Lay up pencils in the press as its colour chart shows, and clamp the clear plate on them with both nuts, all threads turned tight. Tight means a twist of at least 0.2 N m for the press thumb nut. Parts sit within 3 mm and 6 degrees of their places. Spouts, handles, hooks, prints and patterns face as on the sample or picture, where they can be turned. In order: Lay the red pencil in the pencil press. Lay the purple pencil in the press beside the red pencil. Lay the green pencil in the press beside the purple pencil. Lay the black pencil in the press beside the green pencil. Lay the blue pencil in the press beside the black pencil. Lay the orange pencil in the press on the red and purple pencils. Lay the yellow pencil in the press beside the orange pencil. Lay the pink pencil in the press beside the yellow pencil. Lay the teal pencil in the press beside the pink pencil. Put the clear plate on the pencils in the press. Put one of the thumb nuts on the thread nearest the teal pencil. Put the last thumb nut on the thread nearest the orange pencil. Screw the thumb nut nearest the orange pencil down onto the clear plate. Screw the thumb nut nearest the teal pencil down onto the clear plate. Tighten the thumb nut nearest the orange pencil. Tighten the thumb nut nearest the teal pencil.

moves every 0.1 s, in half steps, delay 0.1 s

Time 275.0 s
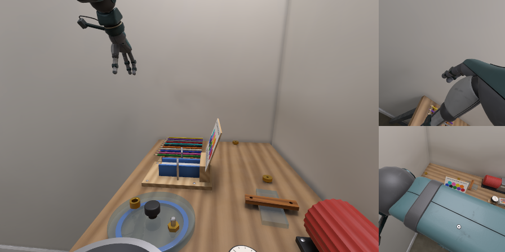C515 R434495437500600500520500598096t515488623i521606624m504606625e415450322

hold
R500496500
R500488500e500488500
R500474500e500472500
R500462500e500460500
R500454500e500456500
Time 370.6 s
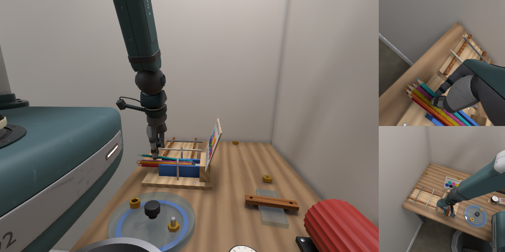C515 R471561389500595467511532594000t515536625i516554626m506543571e463425336

hold
Rt501503499i500498499
Rt500501500i500499500
Rt500499500i500501500
Rt500497500i500503500
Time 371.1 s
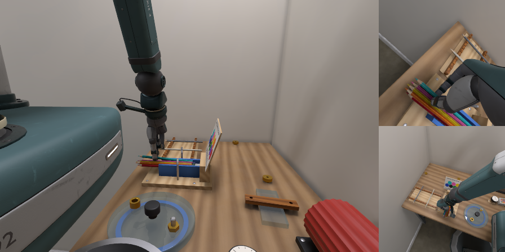C515 R471561389500595467511532594000t515536625i516555626m506543571e463425336

Rt500495500i499508501
Rt500495499i499511499m500500502
Rt500498499i499509499
Rt500502500i500502498m500500502
R500498500m500500502
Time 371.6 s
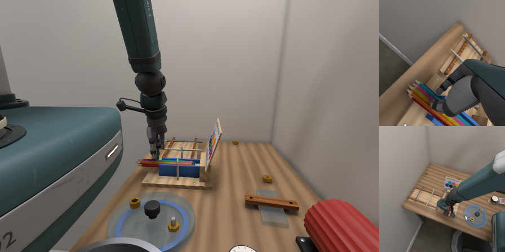C515 R471561389500595467511532594007t515530624i516561626m506543572e463425336

R499486503i500499500
R501472509504500499500i500499500
R502458518512498497500
R504454524518496495500
R504470517512496497500
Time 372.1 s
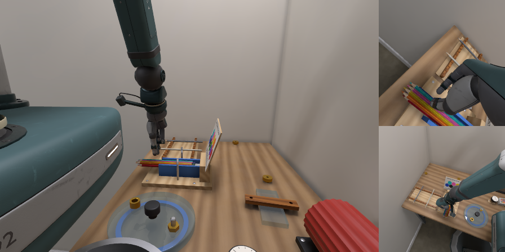C515 R471556391501596471510528595004t515533625i516561625m506543574e462422333

R503488508
hold
R500500500
R497500499501494497500
R487500499503468486500
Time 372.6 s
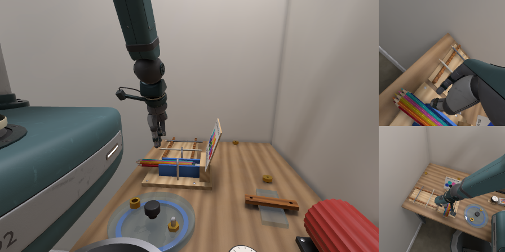C515 R472552394503597476509523597004t515533625i516561625m506543574e462420331

R476500500505440475500
R467500498505420465500
R463500496506412459500
R465500495507410457500
R465502495508410456500
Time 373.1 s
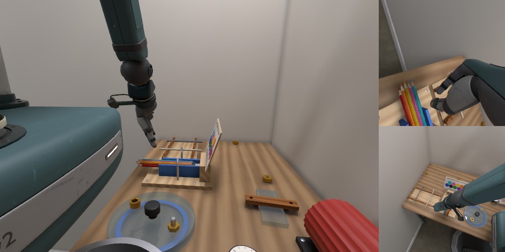C515 R467552394536593491462523590004t515533625i516561625m506543574e457419330

R464502493509410453500
R466502492508412451500
R470502491508412448500
R471504493508414448500
R473504492507416447500
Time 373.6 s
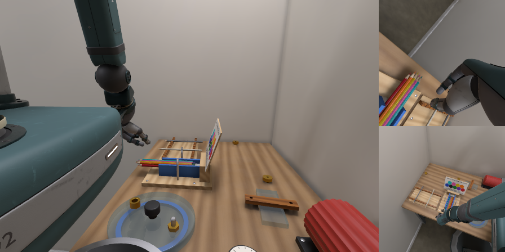C515 R460552394560569540421546541004t515533625i516561625m506543574e451419330

R476506493506416445500
R482520491505418443500
R489534488505418441500
R495544486505420441500
R500546483505426443500
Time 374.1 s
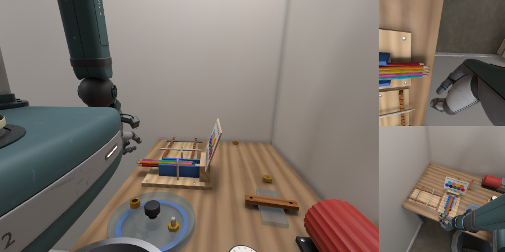C515 R453555394539538584444582489004t515533625i516561625m506543574e448423335

R507536485504446456500
R512522492502468472500
R509508496501486487500
R504502499
hold
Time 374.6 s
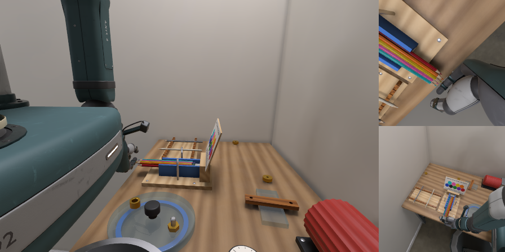C515 R453562392511527596483595475004t515533625i516561625m506543574e449432343

hold
R509500499500502500500
R515500497500504500500
R518500498500506500500
R518498498
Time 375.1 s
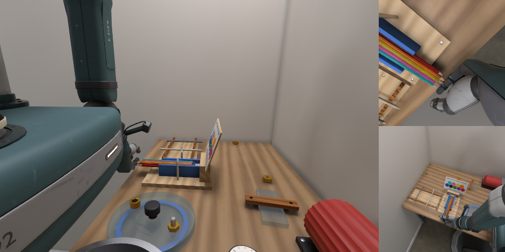C515 R455562391513527595482595475004t515533625i516561625m506543574e450432343

R519498499500504500500
R521500498500506500500
R519500496
R518500498500504500500
hold
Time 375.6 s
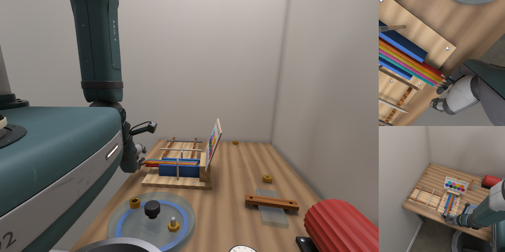C515 R460562391517527595481595476004t515533625i516561625m506543574e453432343

hold
R497500499
R496498501
R496496501
R497494499
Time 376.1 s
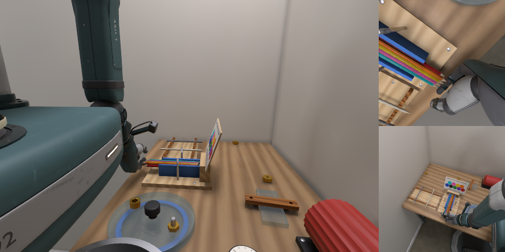C515 R461562391518527595481595476004t515533625i516561625m506543574e453431343

R501496497
R503498498
R504500499
R504500499
hold
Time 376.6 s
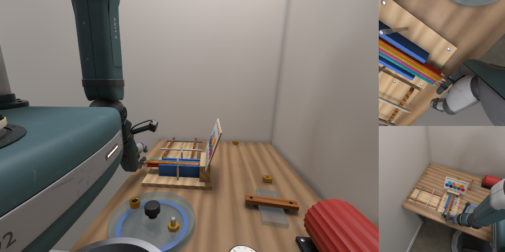C515 R461561391518527595481595476004t515533625i516561625m506543574e453431342

hold
hold
hold
R489496505499500503500t500488500i499511500
R478492510501504509500t500476500i499523500
R482482512501526526500t500470500i499530500
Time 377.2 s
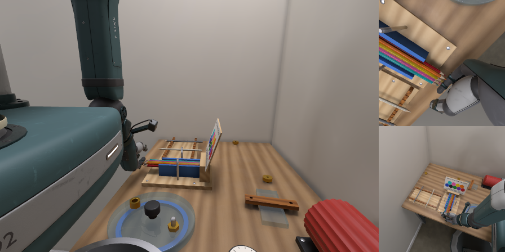C515 R460561392518528594480595476013t515527625i515566626m506543574e453430342

R492472513499550542500
R496466515500566553500
R496464515501572558500
R497466514499576559500i501501500
R499468513499576559500
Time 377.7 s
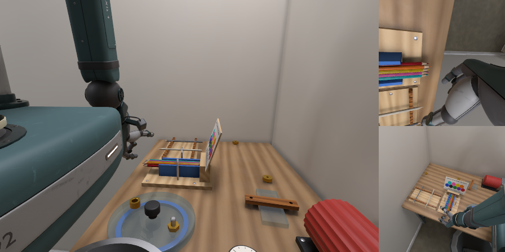C515 R459554395548542577435576499052t515501625i515593626m506543574e450423335

R499472513499578559500
R498476508498578557500
R500478507497578556500
R501478509498578554500
R503478508498580554500
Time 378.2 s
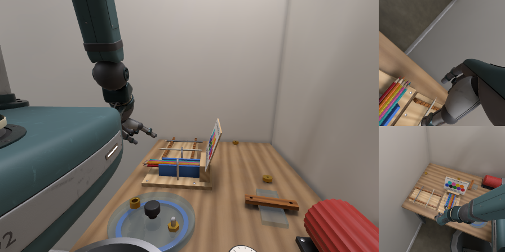C515 R460548395559573535423537552052t515501625i515593626m506543574e451417328

R505478507497580553500
R506480505497580553500
R508480504497582553500
R509480503498582550500
R516480499498580547500
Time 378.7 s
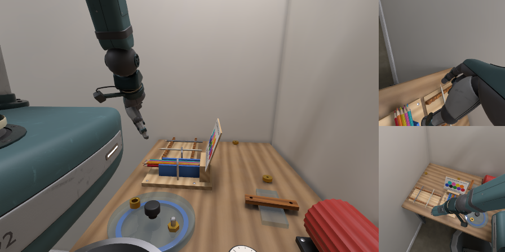C515 R460543396529596498469511594052t515501625i515593626m506543574e454415324

R531478489500572539500
R546474476503560529500
R568468461504546517500
R584464452505534507500
R592464447504530502500
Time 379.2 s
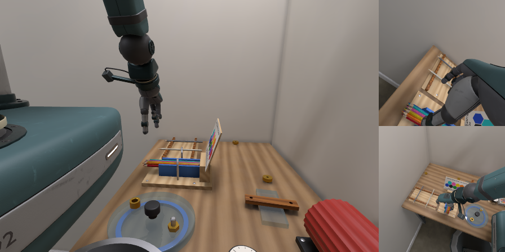C515 R471537390498600493521507597052t515501625i515593626m506543574e458410317

R595464445503530501500
R597464443503530501500
R597466443503528498500
R600468444503530498500
R600472444502530499500
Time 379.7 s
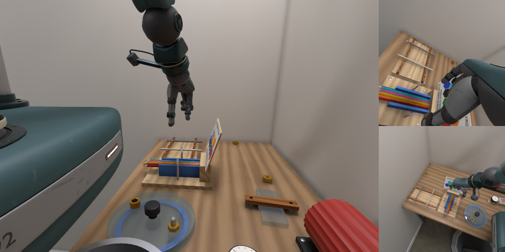C515 R494527376496600498547504588052t515501625i515593626m506543574e462405302

R600482441502532499500
R600494441502532499500
R597512443503530498500
R592532447503528498500
R581556452502524499500
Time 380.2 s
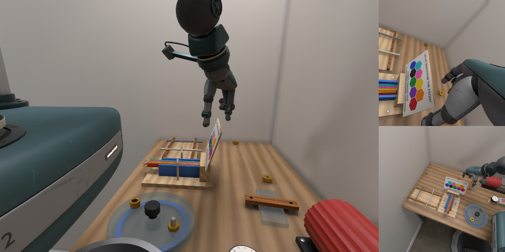C515 R518526362495600503570502571052t515501625i515593626m506543574e466404296

R573574455502522499500
R570584457502520499500
R567586459502520499500
R565588460502520499500
R562586460502518499500
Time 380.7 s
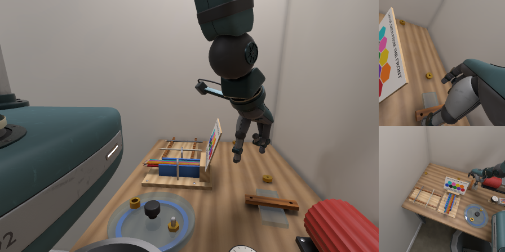C515 R536546352495600506583501555052t515501625i515593626m506543574e484412305

R554574466502516499500
R541558472502512499500
R525532483
hold
R502500496
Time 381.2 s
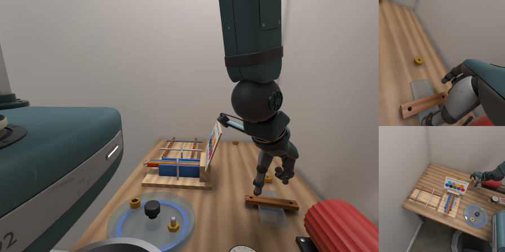C515 R546560346496600507589500546052t515501625i515593626m506543574e500424310

R501500497500500500500
R502504499
R497520499
R496538501
R497540502503502501500
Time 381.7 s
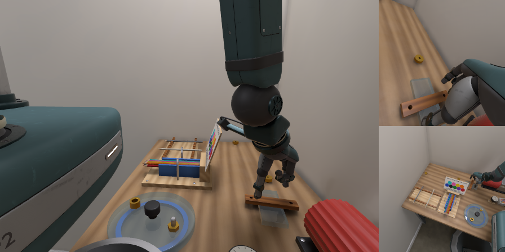C515 R546563346496600507589500546052t515501625i515593626m506543574e501426310

R498536501
R499530498500500500500
R500526500499498498500
R498518501495490496500
R498510501488480493500
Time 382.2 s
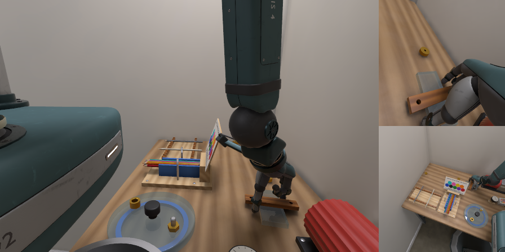C515 R546572346496600507589500546052t515501625i515593626m506543574e507433314

R499502503483474490500
R498500504485472489500
R497500502485472489500i500499500
R497500502484472487500t500505500i500494500m500500499
R495500503485470486500t500510501i500489501m500500497
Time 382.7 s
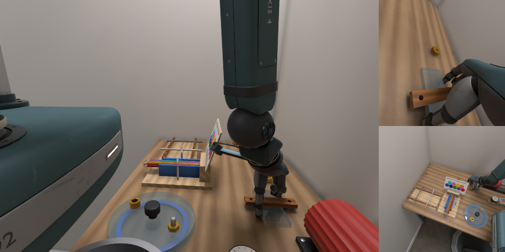C515 R546572346506600494575500566052t515500625i515593625m506543574e506434315

R495500503487472485500t500511501i500489501
R495500503487472485500t500507500i500493500m500500497
R496500501487472485500t499503500i500498500m500500497
R496502501488472482500t499500499i500500499m500500497
R496502501489474481500m500500497
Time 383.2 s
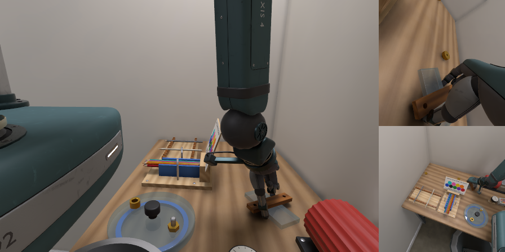C515 R545572346523596485555500583041t515508625i515585626m506544570e506434317

R496502501489474481500
R496502501489476481500t500501500i500499500m500500501
R496500501494486487500t500502500
R497500499m500500503
R500500500500500500500t499501500
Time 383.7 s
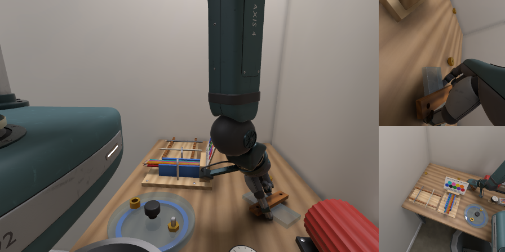C515 R545572346540590484539500592042t515507625i515585625m506543569e506436319

R500500500m500500502
R500496500m500500502
R500482500502504503500
R502466499503508508500
R502468499507514510500t500494500i500507500m500500501
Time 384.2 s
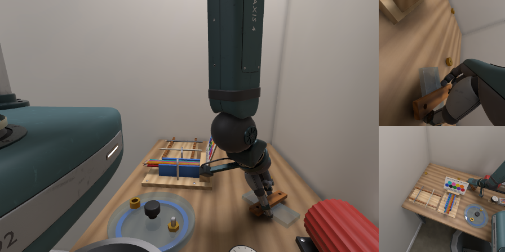C515 R545570347538591484540500591041t515507625i515585625m506543572e505435318

R502480499512520514500i500508500m500500502
R504490499516526516500
R504490499516528516500
R503490498516528516500
R503490498517530518500
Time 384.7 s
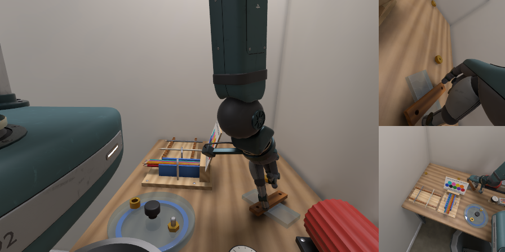C515 R545566347523597488559496581051t515502625i515592625m506543574e502430315

R503492498517530518500
R503492498516530516500
R503490498517530515500
R503490498517530515500
R503490498516530516500
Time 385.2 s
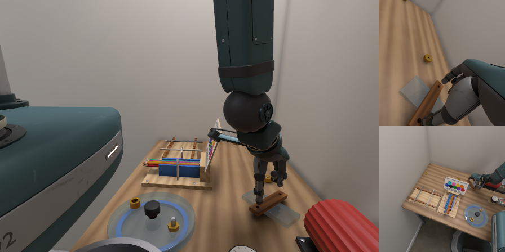C515 R545563347506600500579495561051t515502625i515592625m506543574e502427312

R503492498516530516500
R503494498515526514500
R503494498510520510500
R502496499505512507500
hold
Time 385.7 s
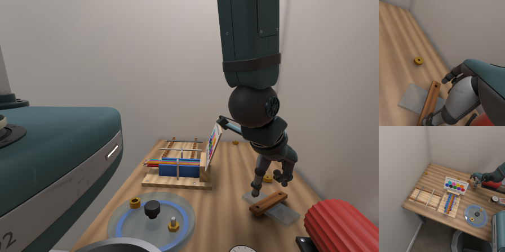C515 R545562347495599512591500541051t515502625i515592625m506543574e501426311

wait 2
Rt500495500i501507499m500501505
Rt500482497i502519494m499512524
Rt499473491i504527488m498546540
Rt502471484i505526486m498577529
Rt500479486i504517489m499573507
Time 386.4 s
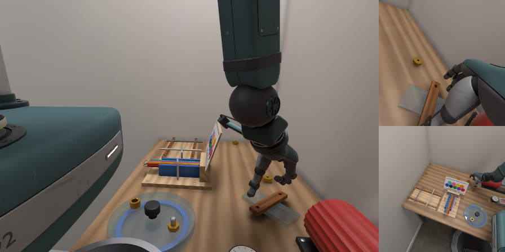C515 R545561347494599512592500540083t514485622i517610620m505557601e501426310

Rt499489490i502511492
Rt499494494m500516493
Rt500498497
R499502498499498498500t501503503i500495504m500497504
R497508499495490496500t501505504i500495504
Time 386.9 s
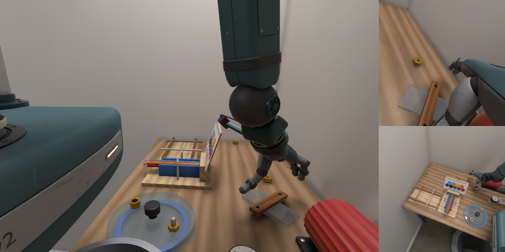C515 R545561347494599512592500540096t515464607i521630607m504630608e501426310

R497516502488482493500t500504504i500495504m500495504
R498520504485476493500t500504503i500496504m500495504
R497522502485478493500i500496503m500495504
R496522501492486496500t500503502i501496503
R497522499498494497500t500503502
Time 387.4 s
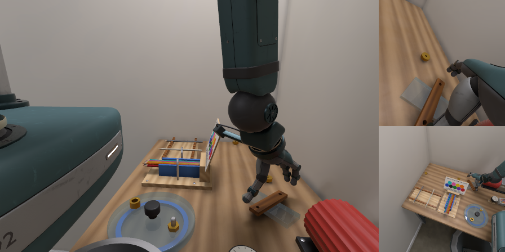C515 R545566347498600502584500554096t515470612i521622613m504623615e503428313

R500524500t500503502i500499501
R500524500500500500500t500501501i500498501m500498501
R500516500i500500501m500499500
Rt500502500i500498501m500498500
Rt500500499i500501500m500501500
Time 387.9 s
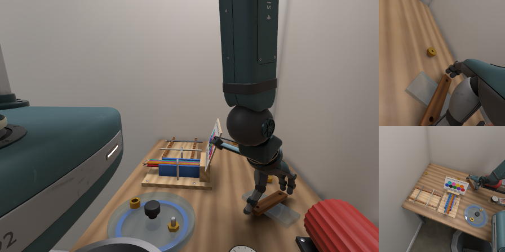C515 R545571347500600501583500556096t515473615i521619616m504620617e506433315

Rt500499500
Rt500501501i500495503m500496503
Rt500504503i500493504
Ri500494504m500495504
Ri500496503m500496503
Rt500502501i500496503m500495503
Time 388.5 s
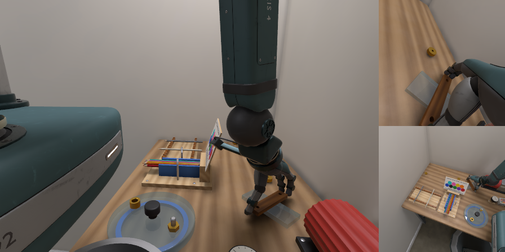C515 R545571347500600501583500556096t515478617i521614619m504616620e506433315

Rt500502501i500499500m500494503
Rt500502502m500495503
Rt500503502m500495503
Rt500500499i500498501m500500499
Rt500503500i500496502m500499499
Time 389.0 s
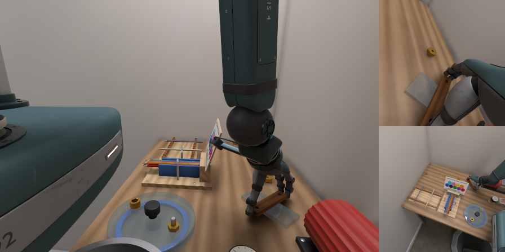C515 R545571347500600501583500556096t515480619i521612620m504610624e506433315

Ri500496502
Rt500504501i500496502m500498501
hold
Rm500497501
hold
R500500500500498500500t499502501
R498500501495492496500
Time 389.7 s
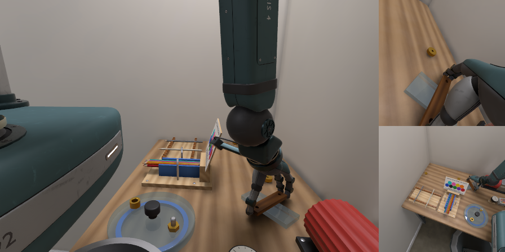C515 R545571347500600501583500556096t516482619i521610622m504610624e506433315

R498500501491484494500
R498502501489480491500
R498502501488476489500
R496502501487476487500
R496502501488476489500
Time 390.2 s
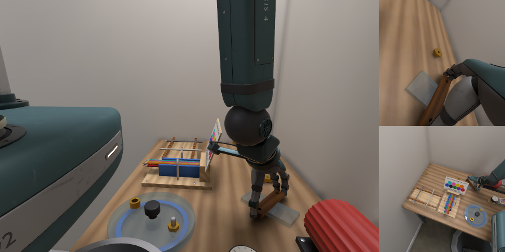C515 R545571347508599493572499569096t515482619i521610622m504609624e505433316

R496502501489480491500
R498502501493484493500
R500502500495492496500
hold
hold
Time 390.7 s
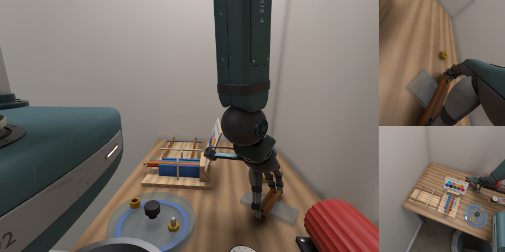C515 R544571347516598487562500578096t516482619i521611622m504609624e505433316

Rt498505501i501495501
R500498500t498510503i501491503m500495501
R500484500t498516504i501488504m500493501
R498466501t499515504i500488504
R497448502500498500500t500515503i500487504m500491501
R492434506i499486504
R487416509500496500500
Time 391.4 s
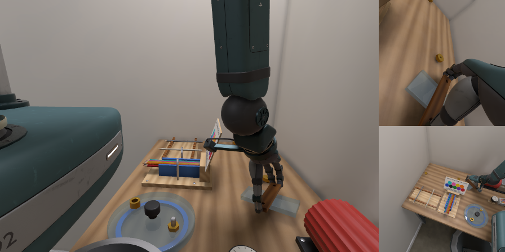C515 R544565347516598487562500578096t515484621i522611622m504610624e501428314

R483400511500494500500
R479390512500494500500
R479390512500494500500
R480392514500494500500
R477396516500494500500t498513503m500490502
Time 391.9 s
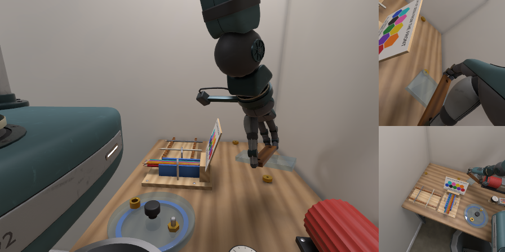C515 R540539350517598488558500581096t516485621i521611621m504610624e483411303

R465412524500490500500
R449434532498486501500
R432464546498480501500
R417486556500476500500
R408496563501474502500
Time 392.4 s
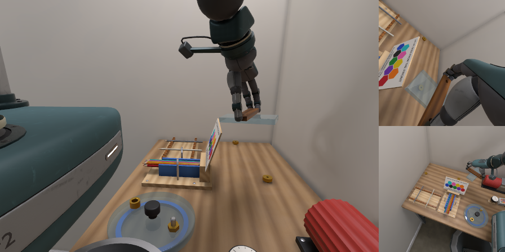C515 R529519357518598490549500587096t515483621i521610622m504609624e466403292

R404500565501472502500
R403502564501472502500
R405506563501472502500
R413522557501476502500
R426544551501480502500
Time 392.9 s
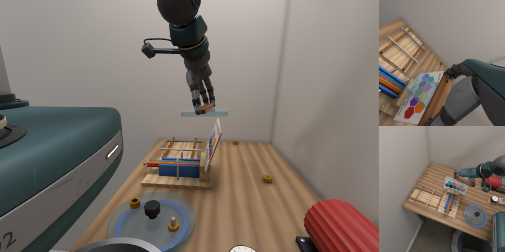C515 R505519373520598494526500597096t515484621i521610622m504610624e461403294

R441572541501484502500
R452592533501488502500
R461598524501490502500
R470592520500492500500
R483576511502494499500
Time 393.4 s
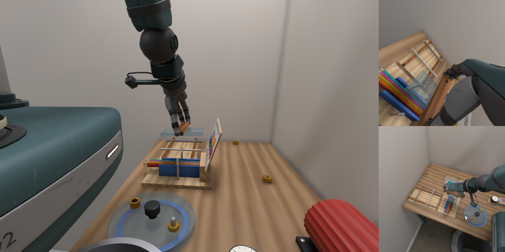C515 R491538382519598497512501599096t515484621i521610622m504610624e465409313

R498556504
R502530499
R502510499500500500500
hold
hold
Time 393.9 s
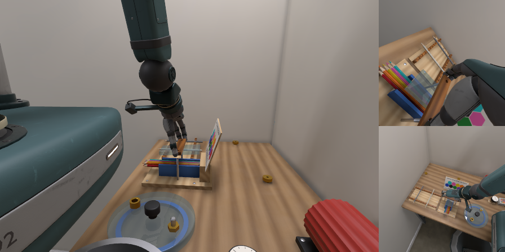C515 R490550384520598498509500600096t515484621i521610622m504610624e468417324

R498510501
R498522501500498500500
R498524501t498513502i500486504
R500516500
R501506497
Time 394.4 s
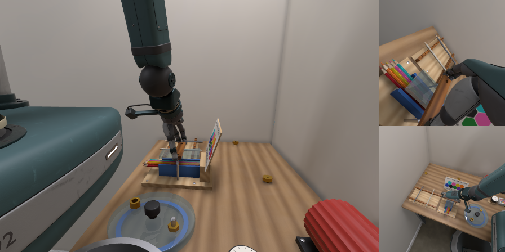C515 R490554384520598498509500600096t515484621i521610622m504610624e469419327

R501502497
hold
hold
R500508500
R500518500
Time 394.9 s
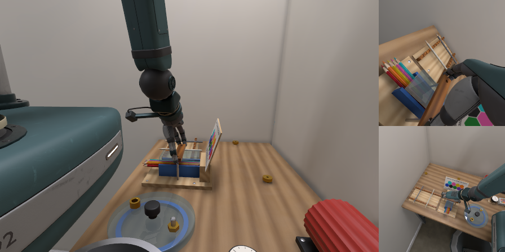C515 R490555384520598498509500600096t515484621i521610622m504610624e469420328

R500520500
R500516500t498512503i500484505
R499508498
hold
hold
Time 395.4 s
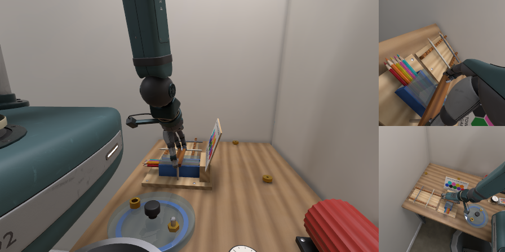C515 R489559384520598498509500600096t514483620i521610622m504609624e471423331

hold
Rt500507502i500493503m500496501
Rt500499500i500499500m500499500
R502502499t500497499i500501499m500502499
Rt500496497i500503497m500504497
Rt501493495i500510493m500512491
R500500500t502489492i500512492
Rt499493496i500508495m500508494
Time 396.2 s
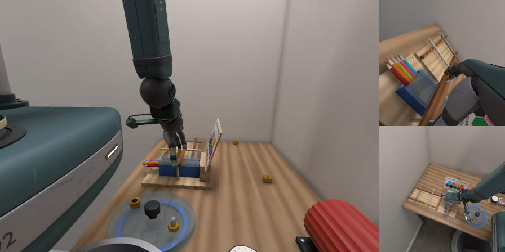C515 R490559384520598498509500600096t515476617i521617617m504618618e471423331

Rt500497498
hold
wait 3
R500494500
R500484500
R500472500
